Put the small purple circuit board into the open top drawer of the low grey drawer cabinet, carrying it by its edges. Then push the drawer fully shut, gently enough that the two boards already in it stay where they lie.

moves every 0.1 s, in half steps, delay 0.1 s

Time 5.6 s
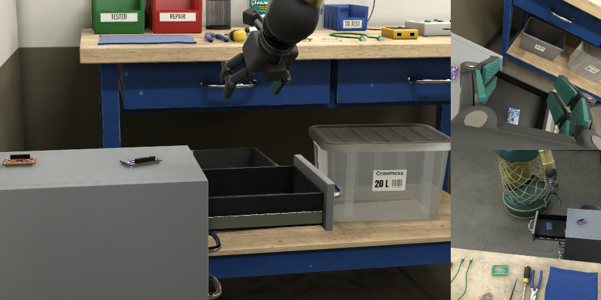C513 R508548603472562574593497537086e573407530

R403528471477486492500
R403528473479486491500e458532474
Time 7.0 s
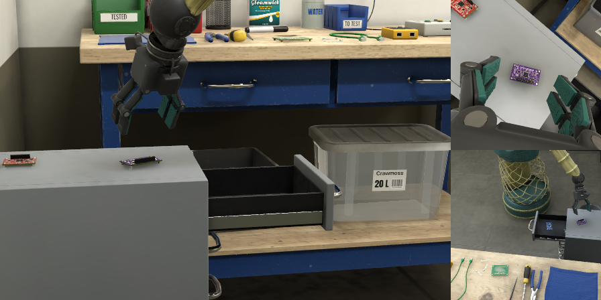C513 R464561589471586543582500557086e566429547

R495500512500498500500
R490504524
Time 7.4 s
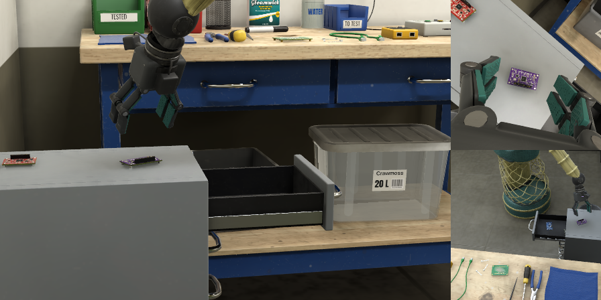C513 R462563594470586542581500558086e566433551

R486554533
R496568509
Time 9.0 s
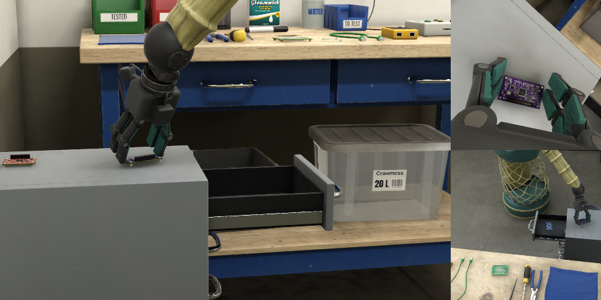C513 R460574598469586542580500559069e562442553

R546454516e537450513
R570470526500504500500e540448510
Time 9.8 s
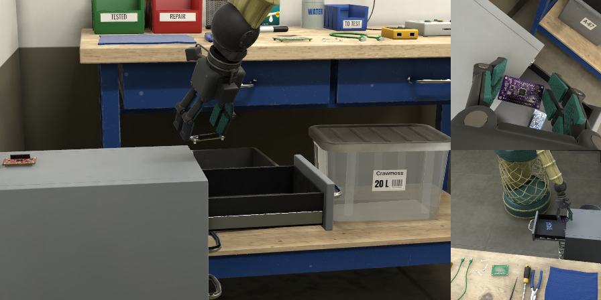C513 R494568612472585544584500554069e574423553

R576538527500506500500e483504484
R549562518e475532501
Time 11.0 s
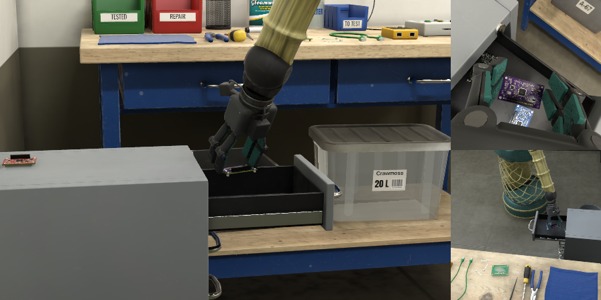C513 R505586616474585545586500551069e571433558

R499498498
hold
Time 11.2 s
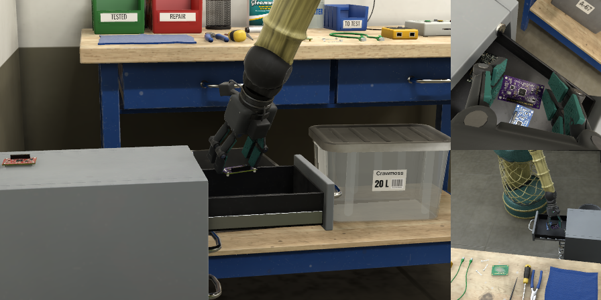C513 R505586616474585545586500551069e571433558

hold
hold
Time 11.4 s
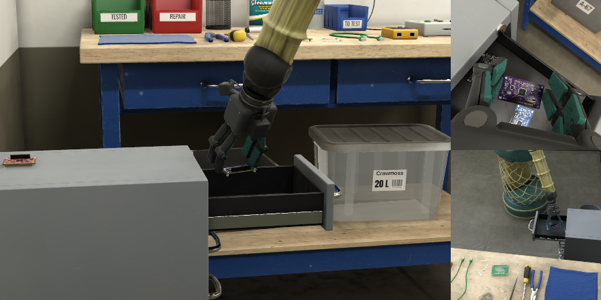C513 R505586616474585545586500551069e571433558

R500510500
R500524500
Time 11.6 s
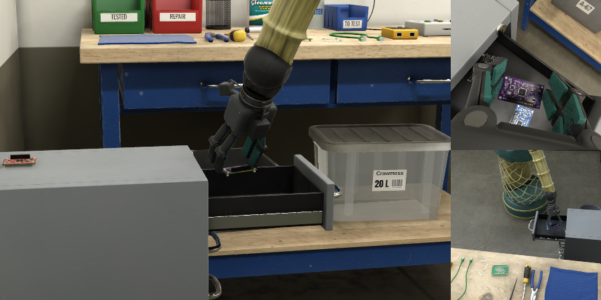C513 R505586616474585545586500551069e571433558

R500546500
R502560499
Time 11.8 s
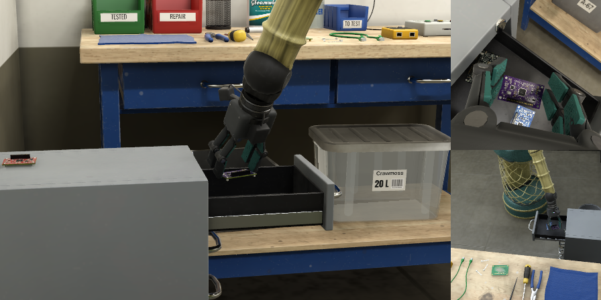C513 R505591616474586545586500551069e571437560

R500560500
R499550498
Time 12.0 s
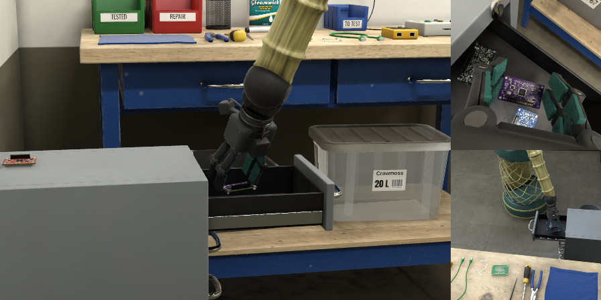C513 R505598616474586545586500551069e571443564

R502536499
R500520500
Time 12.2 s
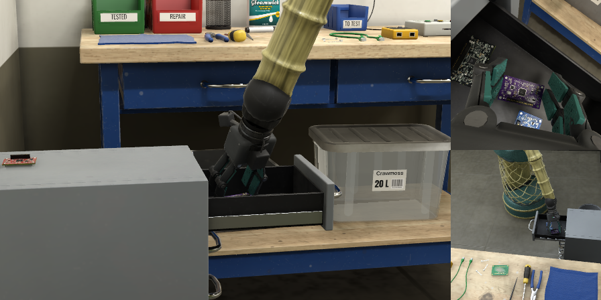C513 R505602616474585545586500551069e571447566

R500508500
hold
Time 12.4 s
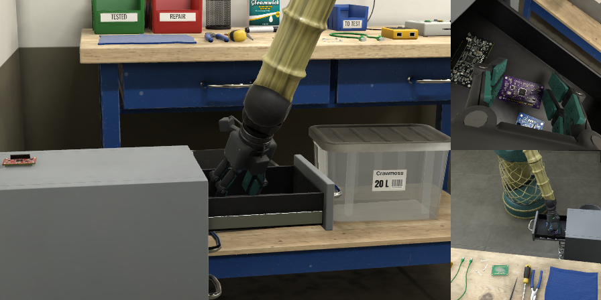C513 R505603616474585545586500551069e571448567

hold
R500500500500500500510
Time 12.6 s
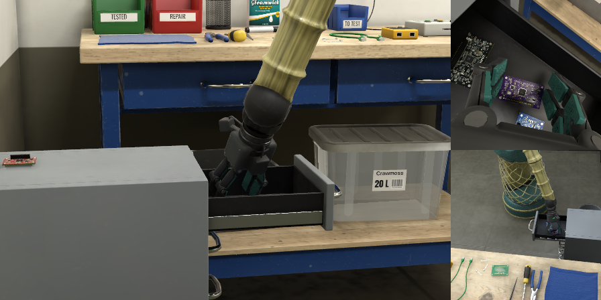C513 R505603616474585545586500551069e571448567

hold
hold
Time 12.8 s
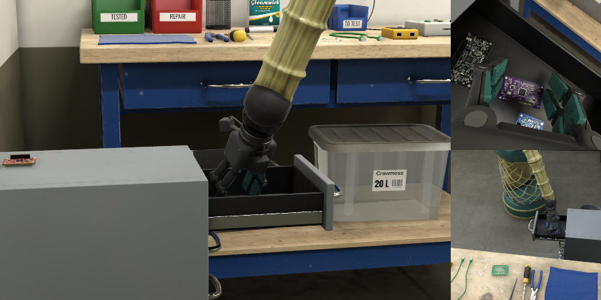C513 R505604616474586545586500551079e571448567

hold
hold
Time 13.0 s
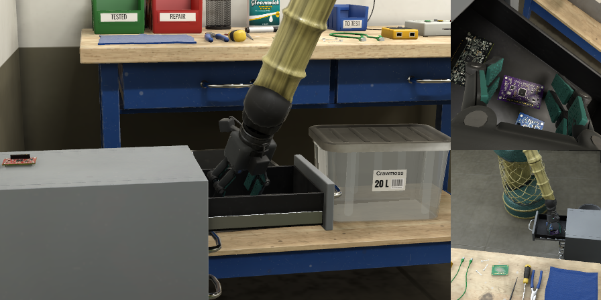C513 R505604616474586545586500551079e571448567

R499486498
R499466498
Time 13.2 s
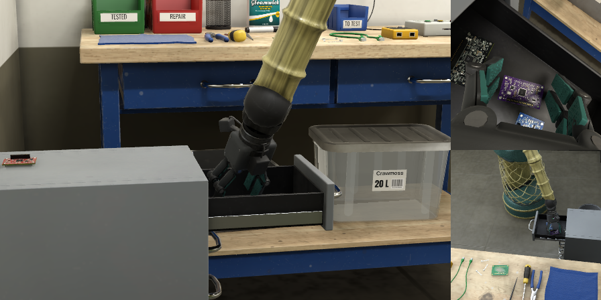C513 R505603616474586545586500551079e571447567

R500436500
R502416499500500500460
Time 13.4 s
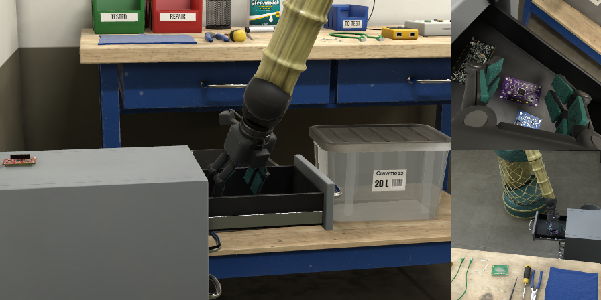C513 R505596616473585545586500551079e571441564

R515406500500496500460
R529410500499490498460
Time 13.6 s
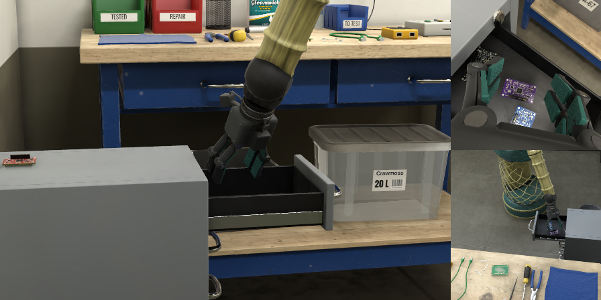C513 R506586616473585544585500552059e573433559

R559440502498484499460
R580474503497478497477
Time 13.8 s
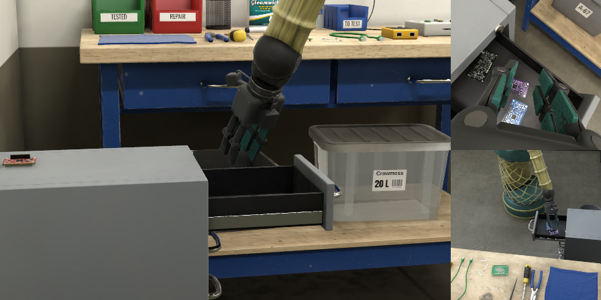C513 R512578616471586543582500557024e580425561

R597494504497472497500
R604498502497468497500
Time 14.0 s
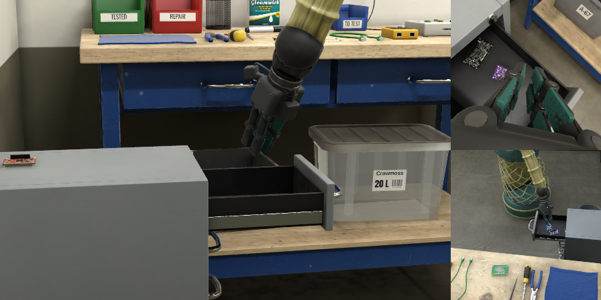C513 R522578617468586539576499565014e594422570

R606498500497468497500
R606500501497468497500
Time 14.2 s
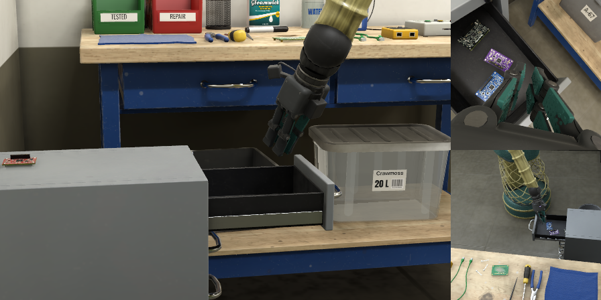C513 R534577617464587534567499574014e609421579

R608504501497468497500
R608502501497468497500e638506547
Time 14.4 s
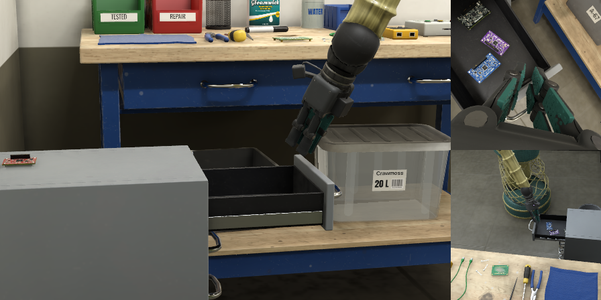C513 R546578617461588529558499582014e623421585

R606502501495468497500e637508538
R604506502495468497500e624508528
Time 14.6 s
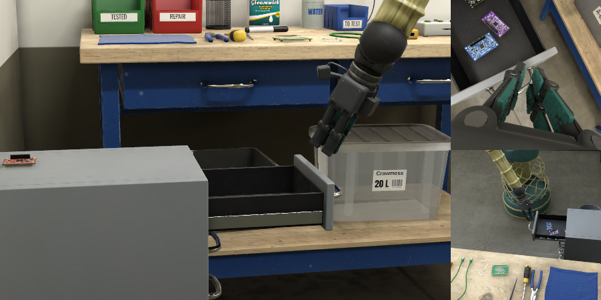C513 R557578617459588523547499588014e639423590

R587530501497472497500e593526528
R560562498499478496500e565560540
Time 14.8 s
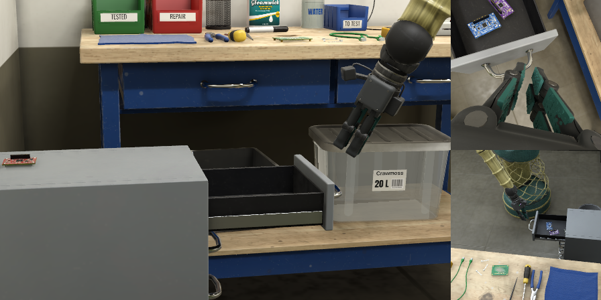C513 R568580618457589517537500593014e651425593

R527588499499486496500e534582547
R499592498e509592545
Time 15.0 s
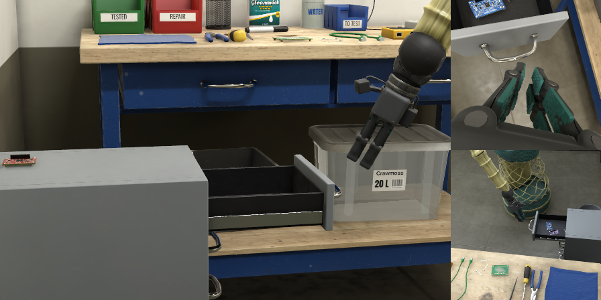C513 R571590618458590514531500595014e655434599

R487574497e500578535
R487546497
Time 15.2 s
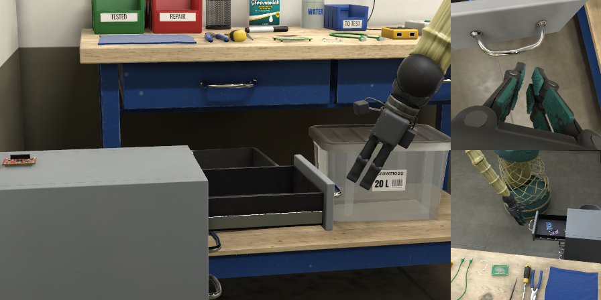C513 R570599617458590514531500595014e654443603

R493522498
R498506499501500502500
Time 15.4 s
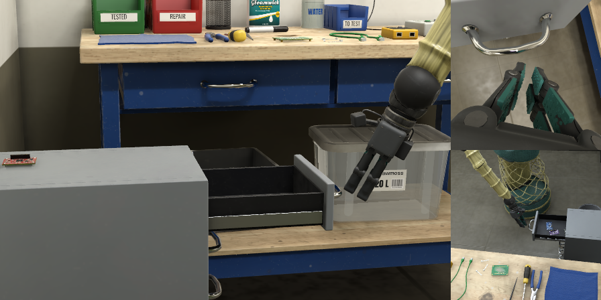C513 R569602617458590514531500595014e655447604

hold
hold
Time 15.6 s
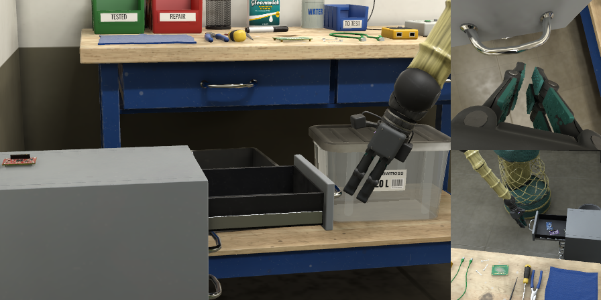C513 R569602617458589514531500595014e656447604

hold
hold
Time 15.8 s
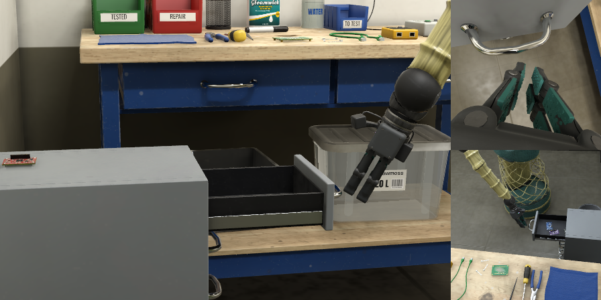C513 R569602617457589514531500595014e656447604

R489498497
R476498496
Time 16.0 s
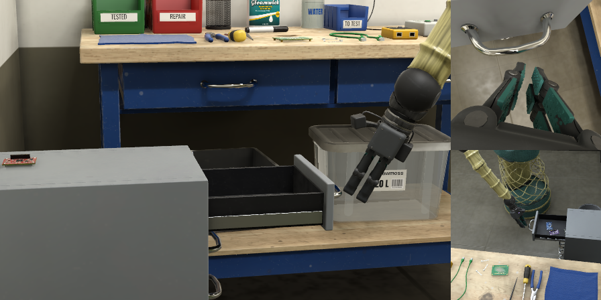C513 R568602617457589514531500595014e655447604

R467500495
R459500493
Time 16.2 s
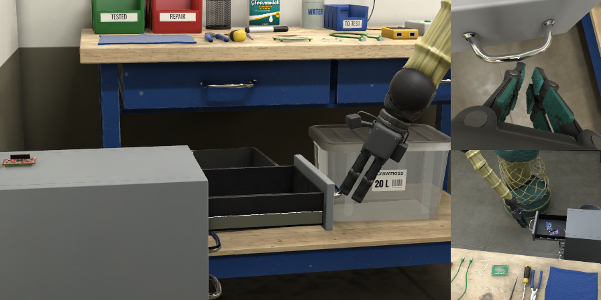C513 R565602616458590514531500595014e652448604

R441498489
R424498488
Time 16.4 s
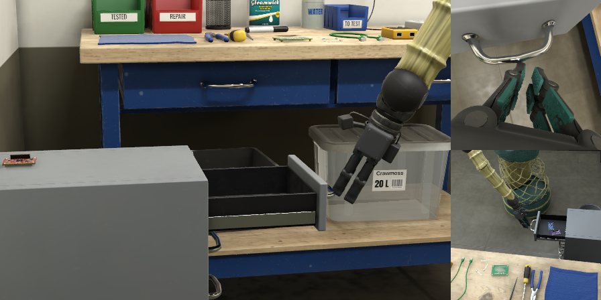C513 R559602615458590514531500595014e646448604

R415496486
R413496485
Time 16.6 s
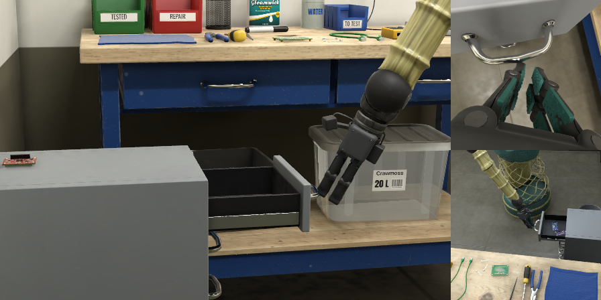C513 R550602614458590514531500595014e636447602

R411496485
R413496485
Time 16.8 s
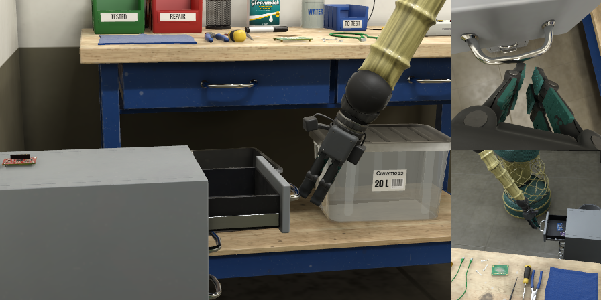C513 R540602612458590514531500595014e626447600

R413496485
R413496485
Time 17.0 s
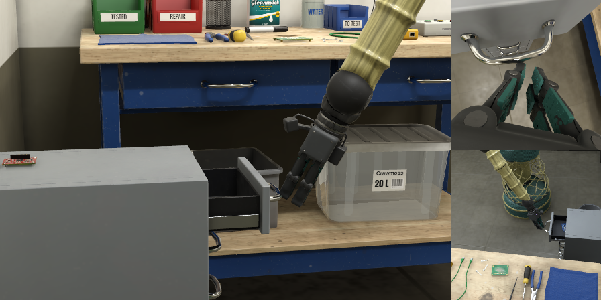C513 R531602610458590514531500595014e616447596

R417496486
R424496488
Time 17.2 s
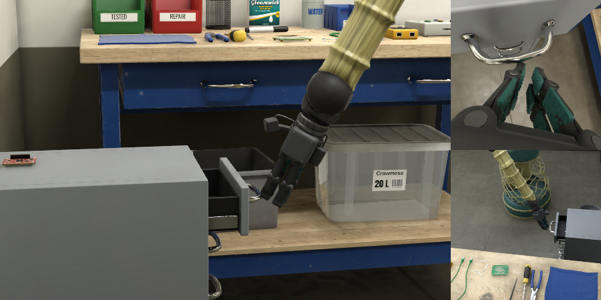C513 R522602609458590514531500595014e606446592

R441496489
R457496493
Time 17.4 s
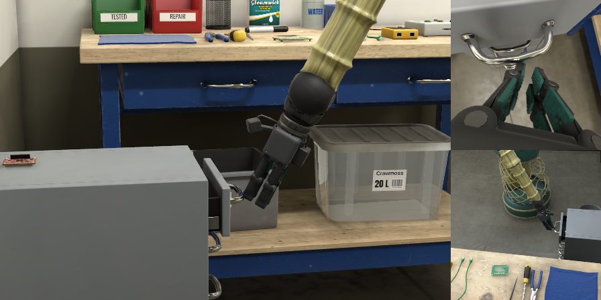C513 R515602607458590514531500595014e598446587

R467496495
R470496496
